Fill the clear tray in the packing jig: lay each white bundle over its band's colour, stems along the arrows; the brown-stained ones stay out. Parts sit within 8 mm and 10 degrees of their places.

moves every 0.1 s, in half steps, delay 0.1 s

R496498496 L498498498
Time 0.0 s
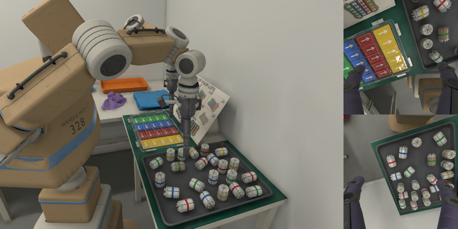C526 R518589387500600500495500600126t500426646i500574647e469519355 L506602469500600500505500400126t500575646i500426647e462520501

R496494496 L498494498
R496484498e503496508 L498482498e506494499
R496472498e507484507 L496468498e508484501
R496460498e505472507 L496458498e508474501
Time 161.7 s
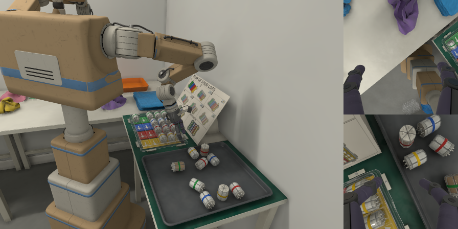C526 R526635452544590493483501401066t500458646i500541647e537539456 L377564568500600500595500469126t500575646i500426647e331490542

R551498385493526477500
R551498387494524479500
R552498389494524479500
R551500387494524479500e509504422
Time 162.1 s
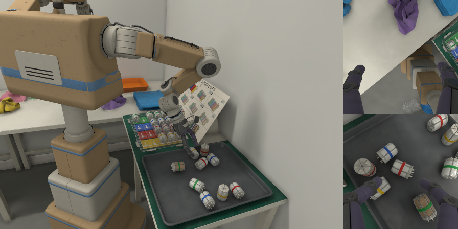C526 R538635428555581480465500406066t500458646i500541647e538542444 L377564568500600500595500469126t500575646i500426647e331490542

R550500390492524481500e505496401
R551498387490524481500e500486395
R550496394490524481500e497480408
R544496408492520485500e494476432
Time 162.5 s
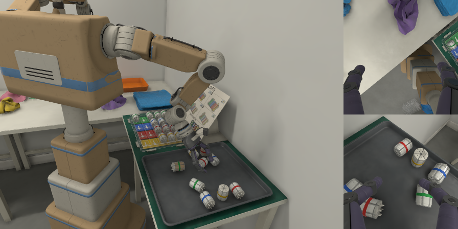C526 R548635406560572465450500413066t500458646i500541647e538540424 L377564568500600500595500469126t500575646i500426647e331489542

R534496426495516489500e495480458
R521496451495510493500e497490476
R510496469498506496500
R502496486500504498500
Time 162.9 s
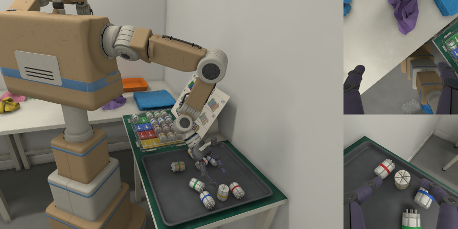C526 R554635393561566457443500418066t500458646i500541647e538538417 L377564568500600500595500469126t500575646i500426647e331490542

R500496496
hold
hold
hold
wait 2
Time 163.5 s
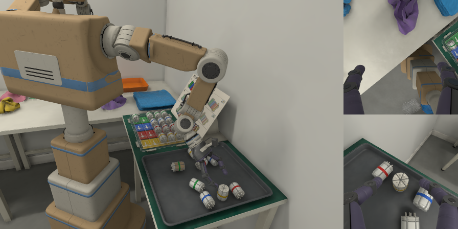C526 R554635394561566457442500418066t500458646i500541647e538537417 L377564568500600500595500469126t500575646i500426647e331490542

R496498500
hold
hold
hold
R500506496t500505500i500495500
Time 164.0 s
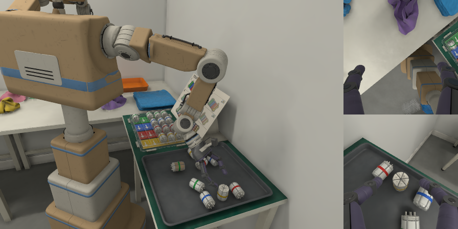C526 R554635394561566457442500418066t500458646i500541647e538538417 L377564568500600500595500469126t500575646i500426647e331490542

R504518496
R505528493t500505500i500495500
R507536491t500505500i500495500
R507534491t500503499i500495499
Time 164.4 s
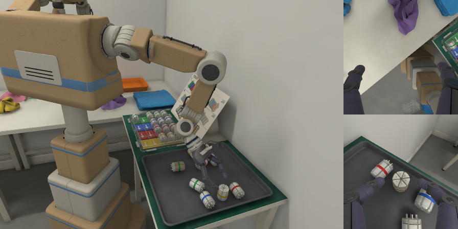C526 R556640393561566457442500418056t500464646i500536647e538542420 L377564568500600500595500469126t500575646i500426647e331490542

R506524495t500502500i500497500e496518504
R502516496t500504499i500495499
R500508496t500500501i500500501
Rt500499500
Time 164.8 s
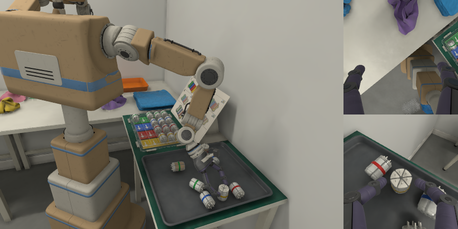C526 R557646392561566457442500418047t500468646i500531646e537545421 L377564568500600500595500469126t500575646i500426647e331490542

hold
hold
hold
Rt500505500i500494499
hold
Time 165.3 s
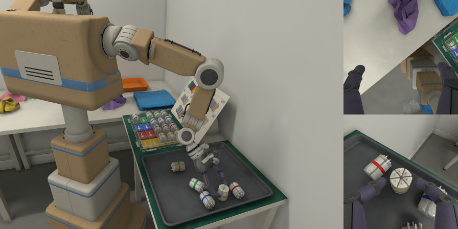C526 R557646392561566457442500418045t500469646i500530647e537545421 L377564568500600500595500469126t500575646i500426647e331490542

Rt500505500
Rt500505500i500495500
Rt500505500
Rt500505500i500496500
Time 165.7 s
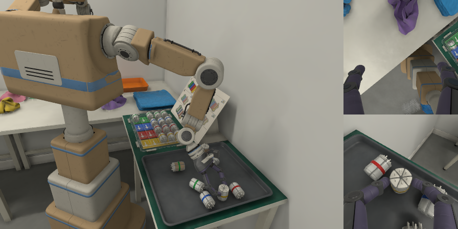C526 R557646392561566457442500418036t500474646i500526646e537545421 L377564568500600500595500469126t500575646i500426647e331490542

Rt500502499
Rt500505498i500491497
Rt500509497i500485495
Rt500510497i500484495
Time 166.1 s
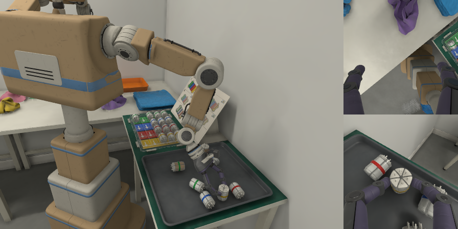C526 R557646392561566457442500418033t500475646i500525646e537545421 L377564568500600500595500469126t500575646i500426647e331490542

R498494498t500511497
R498478498i500484496
R496460502
R487438524505504506500t500511497i500483495
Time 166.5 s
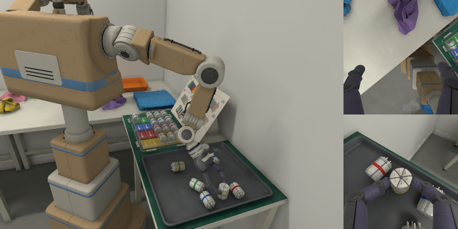C526 R557640393561567457442500419032t500475646i500524646e537541419 L377564568500600500595500469126t500575646i500426647e331490542

R475426549510508513500
R463444579516512520500
R455472600521514526500
R450486610523516528500
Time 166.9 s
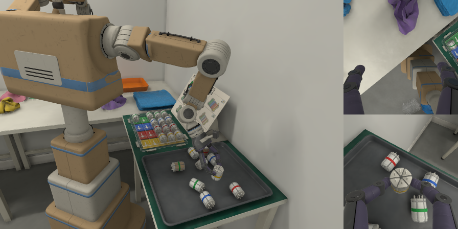C526 R549631408547579462436501423032t500475646i500524646e537530412 L377564568500600500595500469126t500575646i500426647e331490542

R449494613523516528500
R446496611523516528500
R444496611525518527500
R440496608529518527500
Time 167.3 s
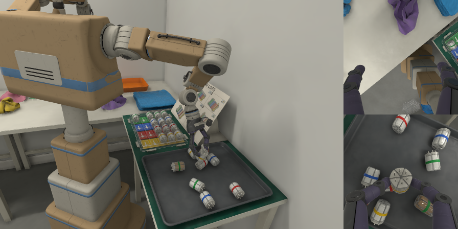C526 R537631436523594475426500433032t500475646i500524646e538531417 L377564568500600500595500469126t500575646i500426647e331490542

R434496606531518527500
R427496603533518526500
R420498596535518526500
R411498585535518526500
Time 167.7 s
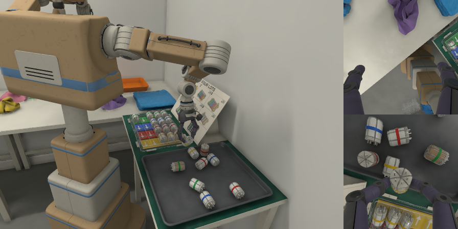C526 R521631458503600497418501443032t500475646i500524646e539532420 L377564568500600500595500469126t500575646i500426647e331490542

R402498574537518526500
R390498555539518524500
R383498536539518522500
R383498517535516520500
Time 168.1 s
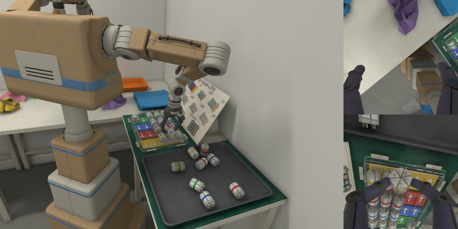C526 R500631469490597520412501453032t500475646i500524646e539533419 L377564568500600500595500469126t500575646i500426647e331490542

R386498505532514518500
R399504500530512515500
R415516498525512511500e492566517
R447526494517510506500
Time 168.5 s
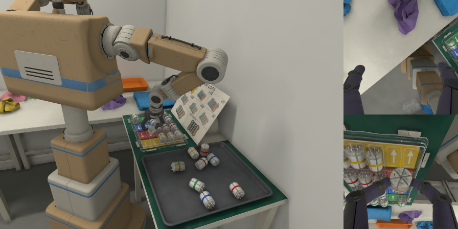C526 R478633471483590541408500462032t500475646i500524646e537542420 L377564568500600500595500469126t500575646i500426647e331490542

R477528493
R491520495504502502500
hold
hold
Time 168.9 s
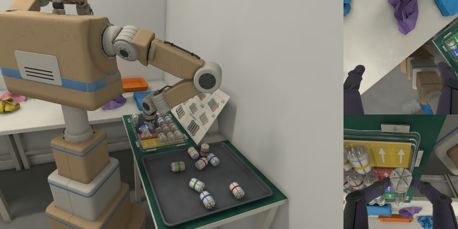C526 R476637470482588545407500464032t500475646i500524646e536549422 L377564568500600500595500469126t500575646i500426647e331490542

hold
hold
R498508496
R498518496
R498528498
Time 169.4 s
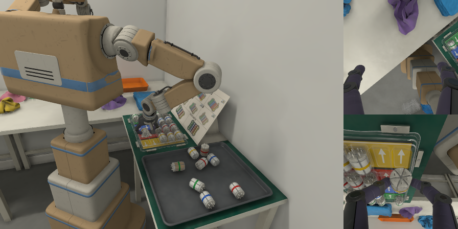C526 R476639470482588545407500464032t500475646i500524646e536550422 L377564568500600500595500469126t500575646i500426647e331490542

R498534498
R498530498
R498524498
R498514498
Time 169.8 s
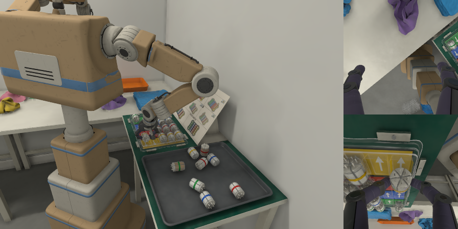C526 R476647470482588545407500464032t500475646i500524646e534555424 L377564568500600500595500469126t500575646i500426647e331490542

R498506498
R498502498
hold
hold
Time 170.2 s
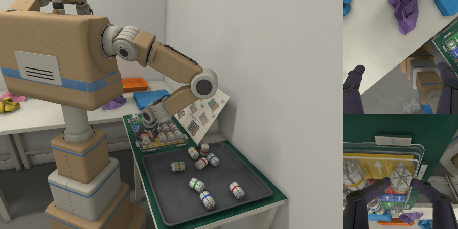C526 R476648470482588545407500464032t500475646i500524646e534555425 L377564568500600500595500469126t500575646i500426647e331490542

Rt500506499i500491498
R500498496t500501500i500500501
Rt500498500i500502500
R498494496t500496500i500504500
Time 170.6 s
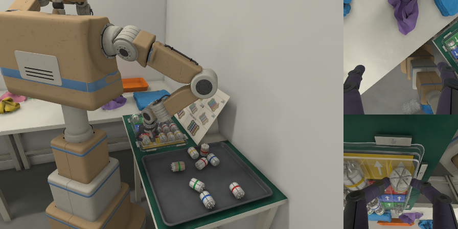C526 R476648470482588545407500464035t500473646i500525647e534555425 L377564568500600500595500469126t500575646i500426647e331490542

R500478496t500493500i500508500
R507462493500500498500
R533452472494500497500
R565448448487500495500
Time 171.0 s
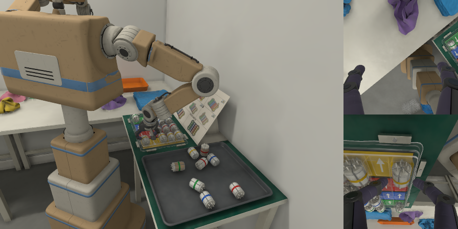C526 R477642468483588544407500464048t500467646i500532647e536547420 L377564568500600500595500469126t500575646i500426647e331490542

R587462432485502494500
R596482425483502494500
R600492422481500494500
R603494420479502492500
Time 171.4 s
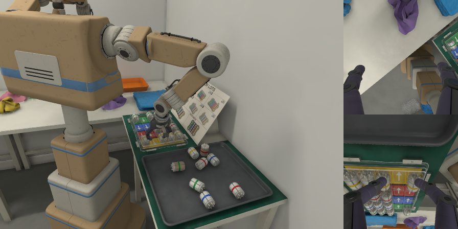C526 R500636451488594532406500465049t500467646i500533647e535525407 L377564568500600500595500469126t500575646i500426647e331490542

R602496422481502492500e480444464
R600498422481502492500e480460470
R602498422479502492500e486470482
R602496422479500492500
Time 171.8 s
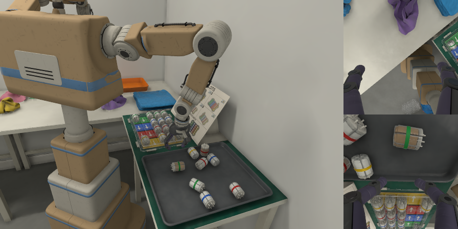C526 R520636436493598520406500466050t500467646i500533647e531514401 L377564568500600500595500469126t500575646i500426647e331490542

R600496424481500492500
R600498424481502492500
R600498422481502492500
R600496424481502492500
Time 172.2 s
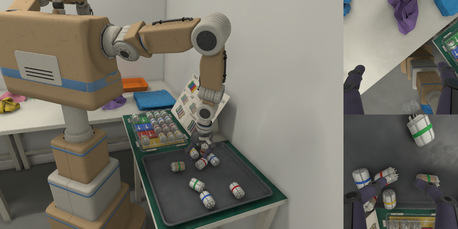C526 R545636417498600504406500467050t500467646i500533647e531513402 L377564568500600500595500469126t500575646i500426647e331490542

R600496424481500492500
R596498427481500492500
R583498436483502492500
R568498446485502494500
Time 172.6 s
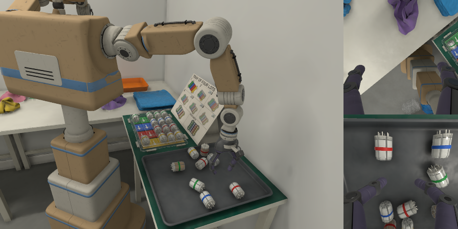C526 R565636402502600492405500468050t500467646i500533647e534518405 L377564568500600500595500469126t500575646i500426647e331490542

R544498465491500495500
R526496479494500497500
R509496489
hold
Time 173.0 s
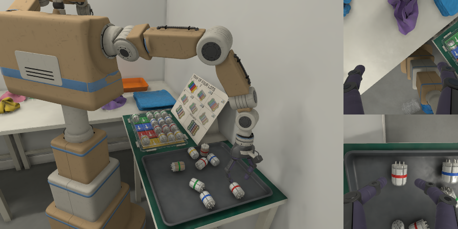C526 R574636395504599486405499468050t500467646i500533647e535521407 L377564568500600500595500469126t500575646i500426647e331490542

hold
hold
R500508498
R500522498500498498500
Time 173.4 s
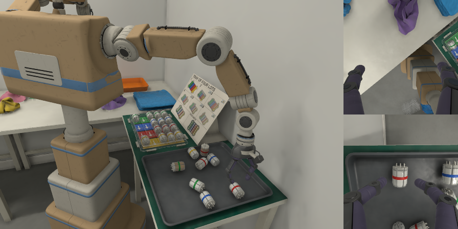C526 R574637395505599486405500468050t500467646i500533647e535522408 L377564568500600500595500469126t500575646i500426647e331490542

R500536498
R500544496
R498540496
R498532496
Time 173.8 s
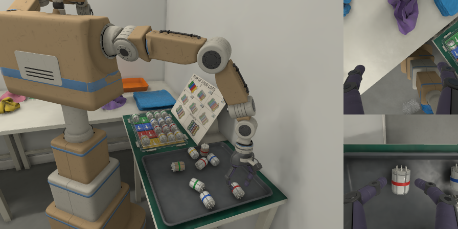C526 R574646395505599486405500468050t500467646i500533647e537530411 L377564568500600500595500469126t500575646i500426647e331490542

R498518498
R498508498
R498504498
hold
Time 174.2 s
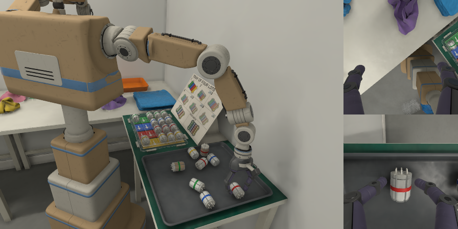C526 R574650394505599486405500467050t500467646i500533647e537533412 L377564568500600500595500469126t500575646i500426647e331490542

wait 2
Rt500505500i500495500
hold
Rt500505500i500495500
Rt500505500i500495500
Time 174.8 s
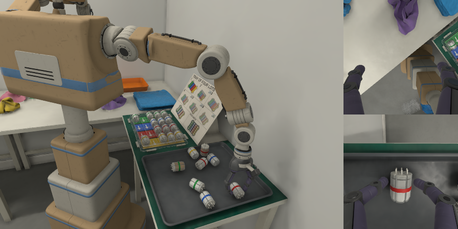C526 R574650394505599486405500467042t500471646i500529647e537533412 L377564568500600500595500469126t500575646i500426647e331490542

Rt500505500i500495500
Rt500505500i500495500
Rt500503499i500495499
Rt500507497i500488496
Rt500512496i500482494
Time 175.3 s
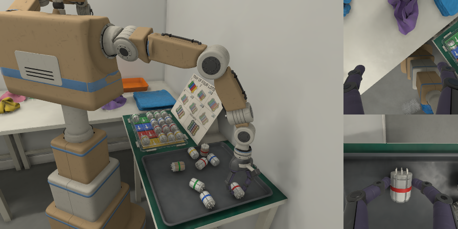C526 R574650394505599486405500467035t500475646i500526647e537533412 L377564568500600500595500469126t500575646i500426647e331490542

Rt500512496i500482494
R496486498t500513496
R496468498
R485448510i500482494
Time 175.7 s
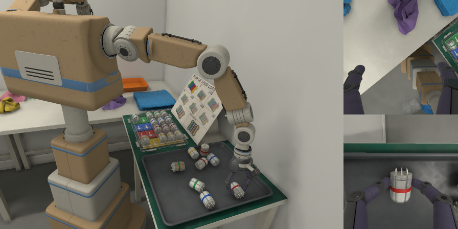C526 R574647394506599486405501467033t500475646i500525646e537530411 L377564568500600500595500469126t500575646i500426647e331490542

R463432530498500500500
R438436553496500500500e482432466
R416456574496500500500
R407480583496500500500
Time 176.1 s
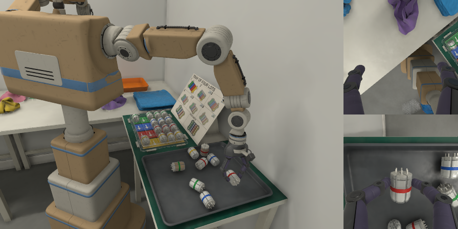C526 R562635405506598484405501467033t500475646i500525646e533517405 L377564568500600500595500469126t500575646i500426647e331490542

R403492584494498499500
R399498588494498499500
R401498586494500501500
R399498588494500501500
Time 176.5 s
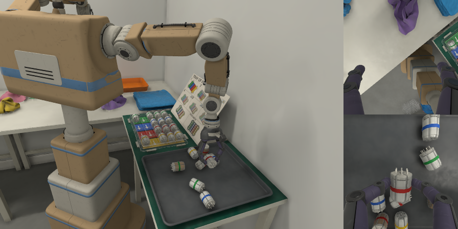C526 R544634422508598480406501466033t500475646i500525646e535520408 L377564568500600500595500469126t500575646i500426647e331490542

R403498586
R412500575496498498500
R430500558
R445498547496500498500
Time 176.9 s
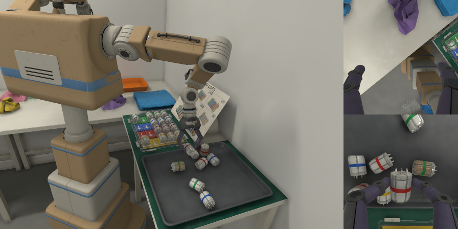C526 R524634441509597477406501465033t500475646i500525646e539535420 L377564568500600500595500469126t500575646i500426647e331489542

R448498542e502550568
R441500549496500500500e503532594
R436498556496500500500e496516621
R432496560496500498500e484508639
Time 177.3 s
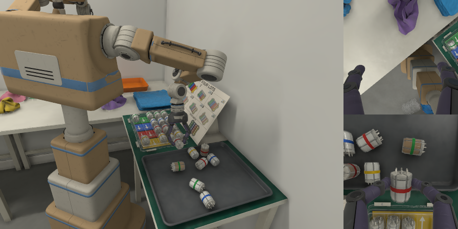C526 R512634451509596475406500465033t500475646i500525646e539542439 L377564568500600500595500469126t500575646i500426647e331489542

R421496569494498497500e468504657
R408496579e443494670
R401496584494500499500e419478670
R403496584494500499500e403470650
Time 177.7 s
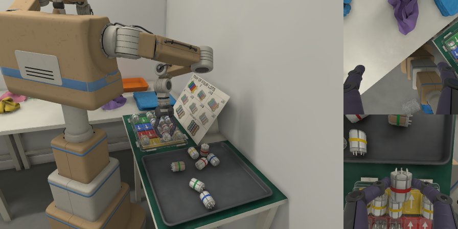C526 R496634466511595472407501465033t500475646i500525646e527541475 L377564568500600500595500469126t500575646i500426647e331489542

R403498586494500499500e392468627
R401500586496498498500e389482601
R414502572496498500500e400494572
R428504559e417490550
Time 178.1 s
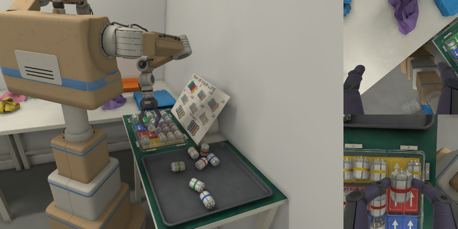C526 R474635486513593467407501464033t500475646i500525646e504537497 L377565568500600500595500469126t500575646i500426647e331489542

R450506542498500500500
R474510521
R489510507
hold
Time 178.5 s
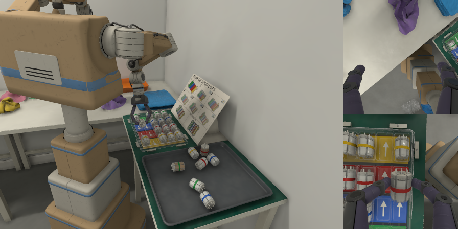C526 R467637492514593465407500464033t500475646i500525646e495537502 L377564568500600500595500469126t500575646i500426647e331489542

hold
hold
hold
hold
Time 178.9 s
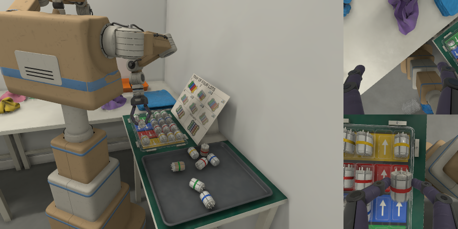C526 R467637492513593466407500464033t500475646i500525646e495537502 L377564568500600500595500469126t500575646i500426647e331490542

hold
R502498496
hold
R502498498
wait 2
R500506496
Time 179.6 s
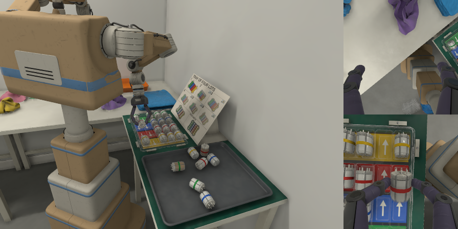C526 R467637492513593466407500464033t500475646i500525646e495537502 L377564568500600500595500469126t500575646i500426647e331490542

R500518496
R500528498
R502534498
R502530498
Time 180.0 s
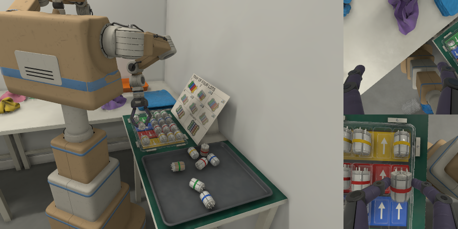C526 R467642492513593466407500464033t500475646i500525646e494542502 L377564568500600500595500469126t500575646i500426647e331490542

R500524498
R500514496
R500508498
hold
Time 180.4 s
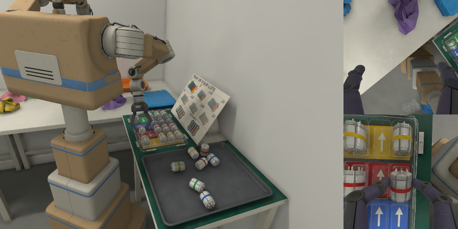C526 R467647492513593466407500464033t500475646i500525646e493545501 L377564568500600500595500469126t500575646i500426647e331490542

hold
hold
R502498496t500506499i500491498
Rt500499500i500499500
R502496496t500498500i500502500
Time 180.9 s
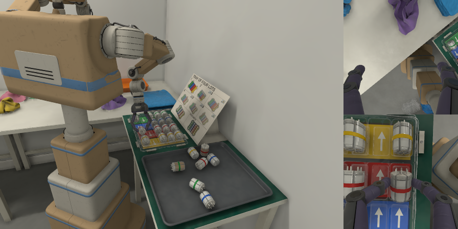C526 R467648492513593466407500464035t500474646i500525646e493545501 L377564568500600500595500469126t500575646i500426647e331490542

R502492496t500497500i500504500
R502478496t500494500i500507500
R507462489502500502500t500494500i500506500
R526452461506500503500
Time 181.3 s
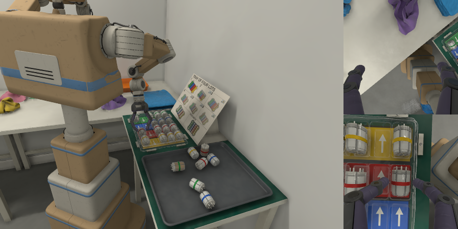C526 R468643491513593467407500464047t500468646i500531646e496542501 L377564568500600500595500469126t500575646i500426647e331490542

R548452430508498503500
R566464406511498505500
R574480393513498505500e601484430
R574492389513500507500e605504401
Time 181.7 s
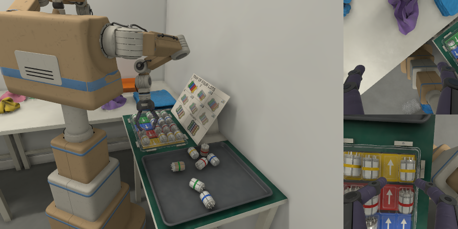C526 R482636470510597477407500463050t500467646i500533646e515537489 L377564568500600500595500469126t500575646i500426647e331489542

R572496391513500507500e609518367
R572498391513498507500e605518327
R569498395513498505500e585502297
R565496402512500503500e558480270
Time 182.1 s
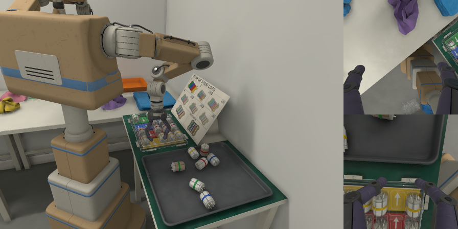C526 R496636450505599485408499462050t500467646i500533646e537539452 L377564568500600500595500469126t500575646i500426647e331490542

R562496408512500503500e515458261
R560498409513500505500e469446252
R558498413513498505500e430450273
R562496408513498505500
